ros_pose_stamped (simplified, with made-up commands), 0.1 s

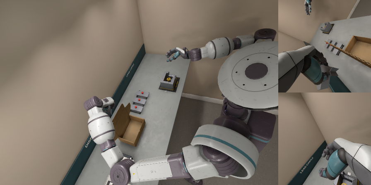R 613 -427 365, 71 45 -54, 53 -85 0, 43, tips 22 26 153, 34 90 154, 9 89 155. L 789 226 272, 34 9 -94, 3 99 11, 24, tips 22 -37 153, 34 -83 155, 9 -80 154. Base. Camera 89 480 1204, 48 -42 -77, -79 -59 -17
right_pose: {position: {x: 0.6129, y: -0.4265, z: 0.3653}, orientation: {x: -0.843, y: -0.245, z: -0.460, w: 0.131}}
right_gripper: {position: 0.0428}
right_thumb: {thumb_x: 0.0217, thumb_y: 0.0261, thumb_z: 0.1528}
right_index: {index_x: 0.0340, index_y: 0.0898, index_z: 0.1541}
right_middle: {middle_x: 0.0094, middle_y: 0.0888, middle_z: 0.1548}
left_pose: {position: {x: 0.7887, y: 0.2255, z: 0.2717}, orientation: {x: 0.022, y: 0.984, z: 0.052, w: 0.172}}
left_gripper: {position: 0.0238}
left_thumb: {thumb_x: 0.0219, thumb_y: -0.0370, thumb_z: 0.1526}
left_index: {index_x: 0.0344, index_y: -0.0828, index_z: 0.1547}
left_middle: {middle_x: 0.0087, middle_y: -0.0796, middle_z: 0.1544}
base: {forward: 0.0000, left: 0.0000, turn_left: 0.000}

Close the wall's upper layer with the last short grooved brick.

right_pose: {position: {x: 0.6114, y: -0.4267, z: 0.3665}, orientation: {x: -0.843, y: -0.245, z: -0.461, w: 0.131}}
right_gripper: {position: 0.0430}
right_thumb: {thumb_x: 0.0217, thumb_y: 0.0262, thumb_z: 0.1528}
right_index: {index_x: 0.0341, index_y: 0.0897, index_z: 0.1541}
left_pose: {position: {x: 0.7802, y: 0.1685, z: 0.2878}, orientation: {x: 0.021, y: 0.983, z: 0.053, w: 0.175}}
left_gripper: {position: 0.0086}
left_thumb: {thumb_x: 0.0195, thumb_y: -0.0672, thumb_z: 0.1416}
left_index: {index_x: 0.0310, index_y: -0.0640, index_z: 0.1488}
left_middle: {middle_x: 0.0086, middle_y: -0.0653, middle_z: 0.1482}
base: {forward: -0.0001, left: -0.0001, turn_left: 0.000}
